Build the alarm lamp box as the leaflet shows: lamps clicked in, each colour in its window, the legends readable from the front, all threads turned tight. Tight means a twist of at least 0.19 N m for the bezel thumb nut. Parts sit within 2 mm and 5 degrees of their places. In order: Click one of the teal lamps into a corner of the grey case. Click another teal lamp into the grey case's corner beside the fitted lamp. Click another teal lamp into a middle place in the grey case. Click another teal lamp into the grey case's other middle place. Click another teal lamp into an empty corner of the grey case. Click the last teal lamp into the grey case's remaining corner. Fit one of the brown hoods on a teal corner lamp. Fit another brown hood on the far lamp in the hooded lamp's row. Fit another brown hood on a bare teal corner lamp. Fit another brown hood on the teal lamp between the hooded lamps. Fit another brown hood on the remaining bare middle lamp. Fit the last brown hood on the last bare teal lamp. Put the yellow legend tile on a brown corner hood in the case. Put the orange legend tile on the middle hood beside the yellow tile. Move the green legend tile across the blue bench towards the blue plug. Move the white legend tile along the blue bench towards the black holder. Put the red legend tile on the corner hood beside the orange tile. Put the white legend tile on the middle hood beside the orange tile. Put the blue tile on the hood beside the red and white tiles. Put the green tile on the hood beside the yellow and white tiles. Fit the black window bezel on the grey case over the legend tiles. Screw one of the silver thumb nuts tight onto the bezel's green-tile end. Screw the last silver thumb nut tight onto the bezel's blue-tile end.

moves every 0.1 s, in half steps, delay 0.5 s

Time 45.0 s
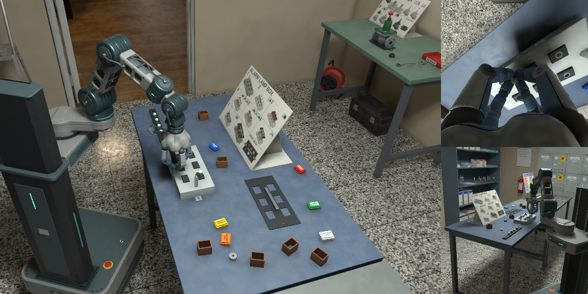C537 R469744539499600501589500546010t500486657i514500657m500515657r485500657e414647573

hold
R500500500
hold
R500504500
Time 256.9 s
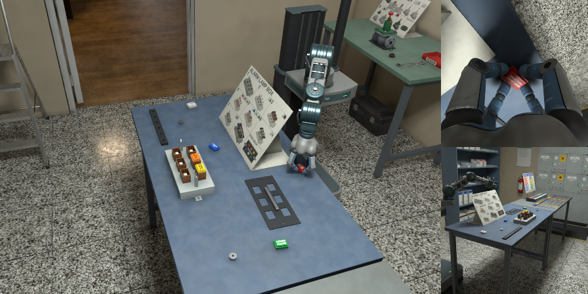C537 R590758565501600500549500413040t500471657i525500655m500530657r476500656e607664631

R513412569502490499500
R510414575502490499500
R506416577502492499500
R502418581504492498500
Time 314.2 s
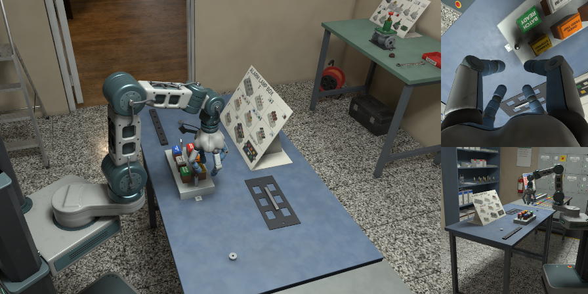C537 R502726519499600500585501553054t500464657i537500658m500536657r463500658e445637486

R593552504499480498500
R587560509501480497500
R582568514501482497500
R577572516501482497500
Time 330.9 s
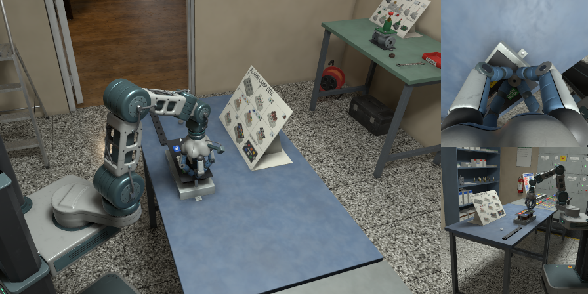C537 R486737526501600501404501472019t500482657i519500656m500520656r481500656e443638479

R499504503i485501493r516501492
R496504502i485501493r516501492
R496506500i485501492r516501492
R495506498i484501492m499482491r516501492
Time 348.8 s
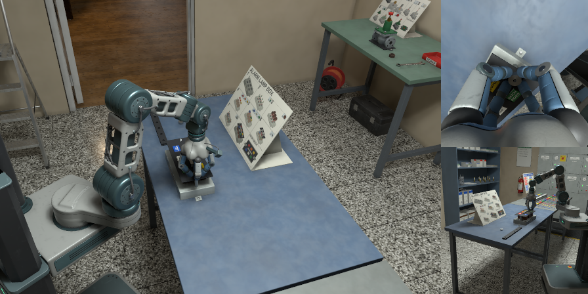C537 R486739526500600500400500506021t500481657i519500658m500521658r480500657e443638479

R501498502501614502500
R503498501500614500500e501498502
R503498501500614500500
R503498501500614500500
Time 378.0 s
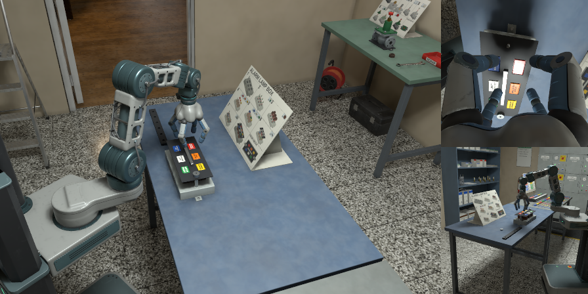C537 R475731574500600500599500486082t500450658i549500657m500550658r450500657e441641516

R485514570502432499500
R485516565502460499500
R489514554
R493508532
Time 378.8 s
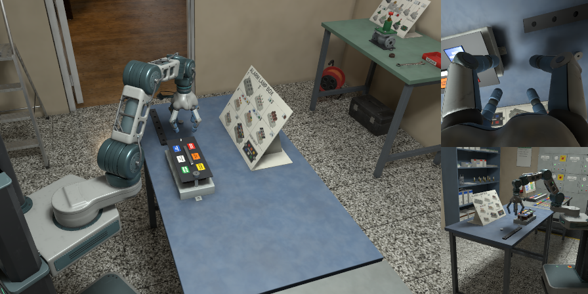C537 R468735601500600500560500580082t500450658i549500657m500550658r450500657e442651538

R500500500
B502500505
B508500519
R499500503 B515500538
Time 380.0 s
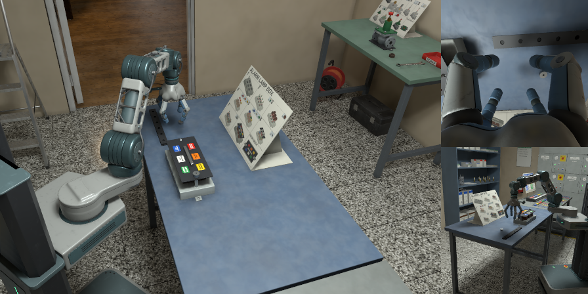C537 R450736623500600500547500589082t500450658i550500657m500550658r450500657e434651556

R504502500 B520499449
B516499459
R497498499 B509500478
hold
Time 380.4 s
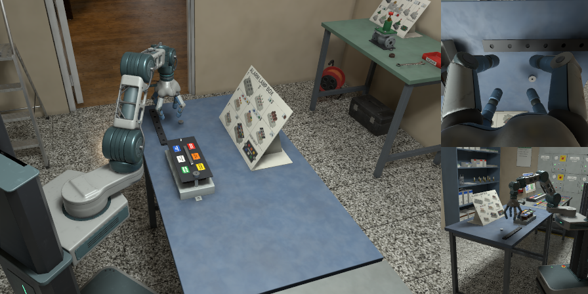C537 R454735625500600500548500588082t500450658i550500657m500550658r450500657e440651557

R494498501
hold
hold
hold
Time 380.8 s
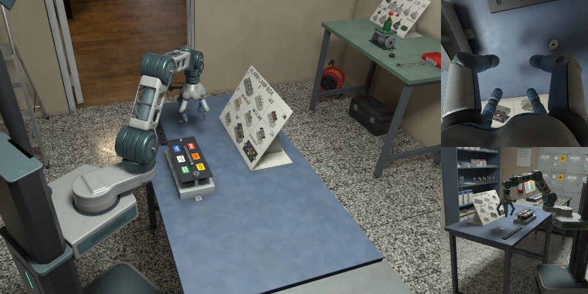C537 R480736620500600500560500580082t500450658i550500657m500550658r450500657e454651555

hold
R484500521500478500500
R467504543500458500500
R448514567500448500500
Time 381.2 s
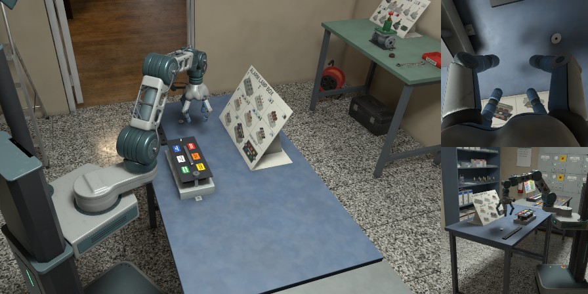C537 R480736621500600500560500580082t500450658i550500657m500550658r450500657e454651556

R440526578500448500500
R442546577500448500500
R447560570502448499500
R461562552502448499500
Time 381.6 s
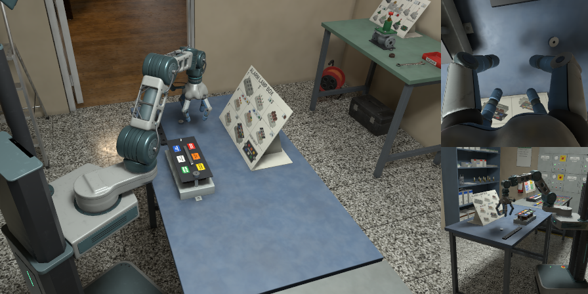C537 R476736625500600500547500588082t500450658i550500657m500550658r450500657e452653559

R475554535502448499500
R485538520502448499500
R492524511502452499500
R495512504502470499500
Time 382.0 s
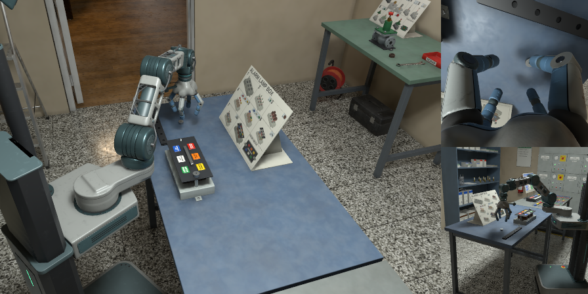C537 R464745640499600500510500599082t500450658i550500657m500550658r450500657e447662573

hold
R502500499500498500500
hold
hold
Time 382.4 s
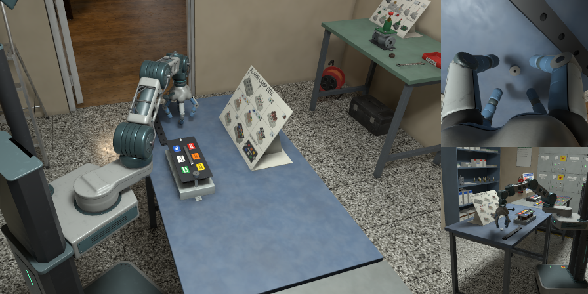C537 R460753646500600500472500596082t500450658i550500657m500550658r450500657e445669578

R502510499t500512500i488500500m500488500r512500500
R501522497
R501530497t500513500i488500500m500488500r512500500
R501528497t500513500i488500500m500487500r512500500
R502520499t500513500i488500500m500487500r512500500
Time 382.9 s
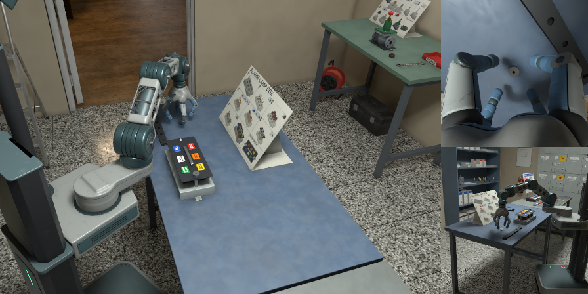C537 R460754646500600500467500595082t500450658i550500657m500550658r450500657e445669578

R500510500t500513500i488500500m500487500r512500500
R500504500t500513500i488500500m500487500r512500500
Rt500506500i488500500m500488500r512500500
R500500500t500506500i494500500m500494500r505500500
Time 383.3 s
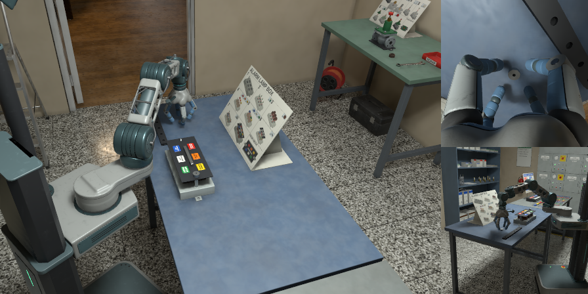C537 R460759645500600500468500595057t500463658i538500658m500539658r462500657e446671579

Rt500502499i495500500m500499499r505500500
Rt500505498i496500498m500494497r504500498
Rt500509495i489500494m500486493r511500494
R500498500t500512494i483500491m500480491r517500491
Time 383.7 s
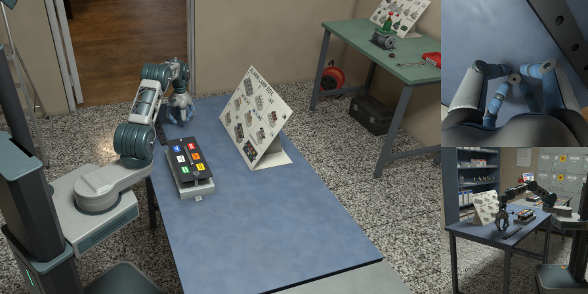C537 R460761645500600500468500595025t500479658i524500658m500523658r476500657e446671579

R500492500t500513494i482500491m500480490r517500491
R501480493t500512494i483500491m500480490
R501464484500498500500i483500491
R503444465500486500500r517500491
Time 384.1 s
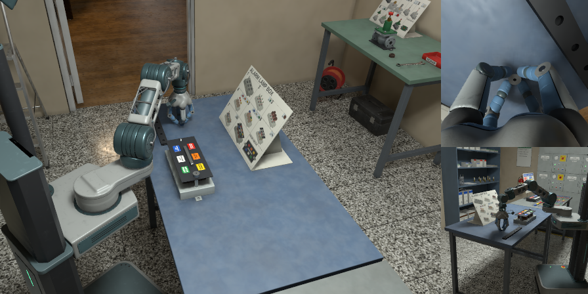C537 R460761645500600500468500595021t500481658i520500658m500521658r479500658e446671579

R504430449500468500500
R508426434498446501500
R506428426498426501500e512448423
R507436419498416501500e513452416
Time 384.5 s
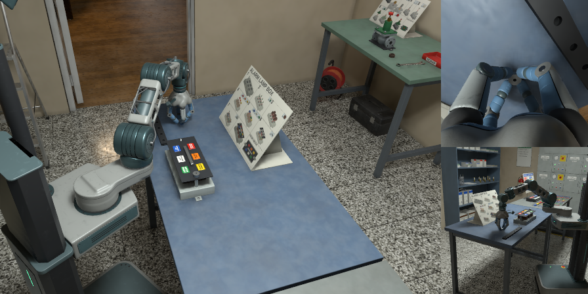C537 R460758645500600500467500595019t500482657i518500657m500520658r481500657e446668577

R508444412498416501500
R508456407498416501500
R507468403498414501500
R507478399498414501500
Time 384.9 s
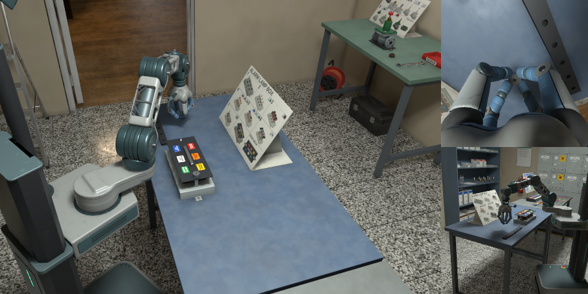C537 R461744633500600500442500581019t500482657i518500657m500520658r481500657e447656563

R508488398498416501500
R509500400498420501500
R507508405498428501500
R506512421500456500500
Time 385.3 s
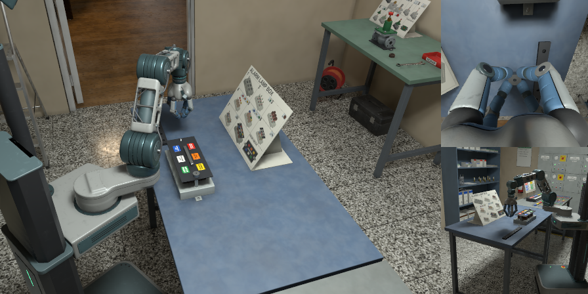C537 R463733615500600501405500533019t500482657i518500657m500520658r481500657e449647544

R505512442500484500500
R502508463
R500506478
R501504488
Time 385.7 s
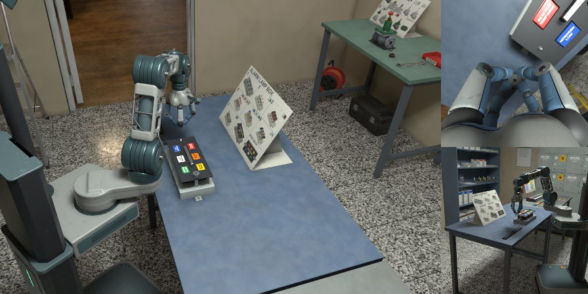C537 R465732594500600500404500474019t500482657i518500657m500520658r481500657e450641526

hold
hold
hold
R502502499498490501500
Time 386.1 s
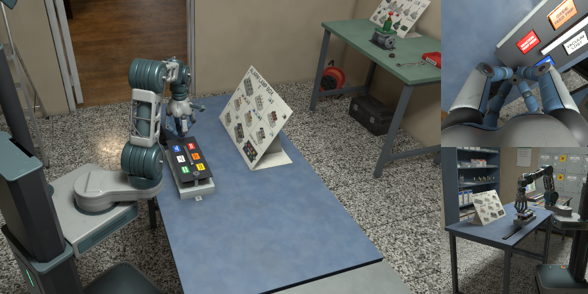C537 R466734583500600501408500461019t500482657i518500657m500520658r481500657e450639518

R505504497498478501500
R505506497500474500500
R502506499502474499500t500511495i483501491r516501492
R499506498500474500500
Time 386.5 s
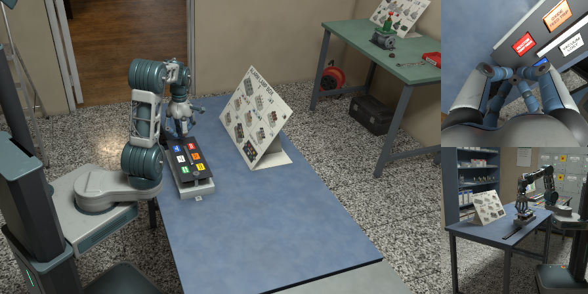C537 R466734582500600500408500461019t500482657i518500657m500520658r481500657e450639518

R500508500500474500500
R500508500500474500500i483501491r516501492
R500508500500476500500i483501491r516501492
R500508500500486500500i483501491r516501492
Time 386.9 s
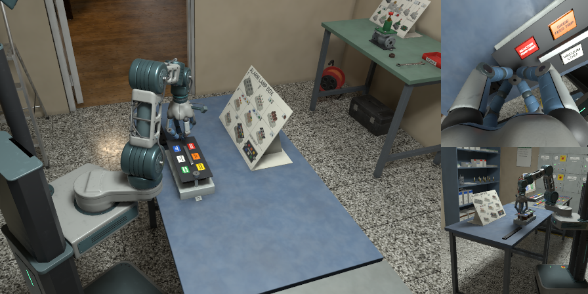C537 R467736581500600500416500446019t500482657i518500657m500520658r481500657e450640518

R500508500i483501491r516501492
Ri483501491r516501492
Ri483501491r516501492
Ri483501491r516501492
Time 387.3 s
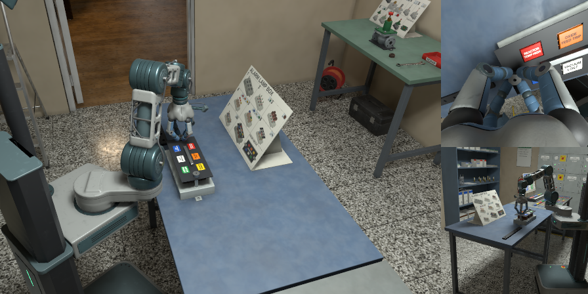C537 R467737581500600499428499431019t500482657i518500657m500520658r481500657e451640519

Ri483501491r516502492
Ri483502491r516502492
R501502502500522500500i483502491r516502492
R501502502500564500500i483502491r516502492
R501502502500598500500i483502491r516502492
R501502502500608500500i483502491r516502492
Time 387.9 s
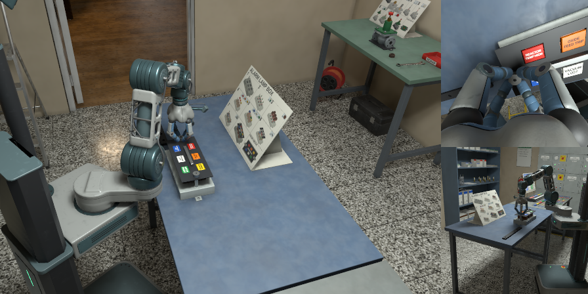C537 R467738581500600500429500430019t500482657i518500657m500520658r481500657e451640519

R499502503499610498500i483502491r516502492
R499502503499610498500i483502491r516502492e500502500
R499502503500610500500i482502490m500480489r516502492
R501502502500610500500i482502490r516502492
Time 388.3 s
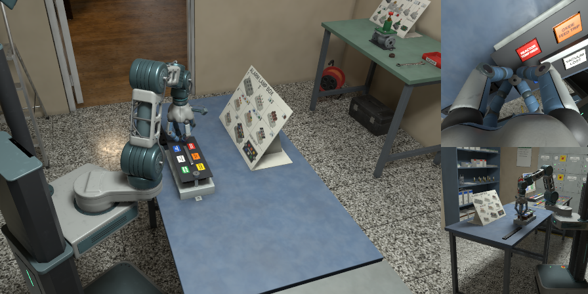C537 R467738581500600500407499463019t500482657i518500657m500520658r481500657e451640519

R502502504500610500500i482502491r516502492
R502502504500610500500i482502491r516502492
R502502504500610500500i482502491r516502492
R502502504500610500500i482502490r516502492
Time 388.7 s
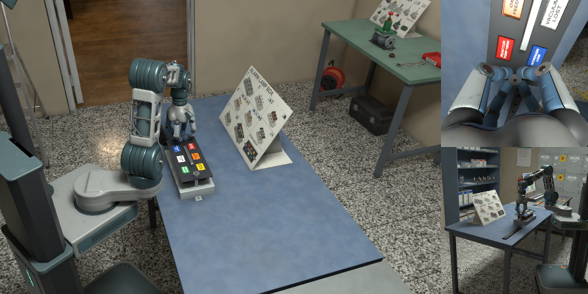C537 R467738581500600500408500540019t500482657i519500657m500520658r481500657e450640519

R502502504500610500500i482502490r516502492
R502502504500610500500i482502490m500481490r516502492
R502502504499610498500i482502491r516502492
R502502504499610498500i482502491r516502492
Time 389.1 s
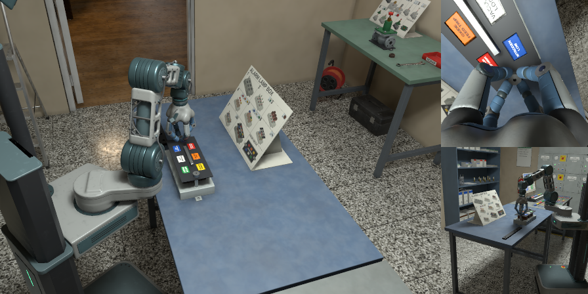C537 R467738581500600499464500593018t500482657i519500657m500519657r481500657e450639520

R504502503502610499500i483502491r516502492
R504502503502610499500i483502491r516502492e502502499
R504502503500610500500i483502491r516502492
R504502503500610500500i483502491r516502492
